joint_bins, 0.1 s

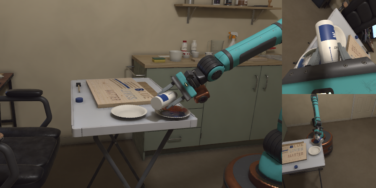R joints 0 -12 128 -29 12 151, 672 -27 78, 80 -11 -59, 46 -54 71, 52. Camera 1026 918 413, -25 -92 -30, -97 25 3

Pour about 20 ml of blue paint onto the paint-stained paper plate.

128 128 128 128 128 128 104
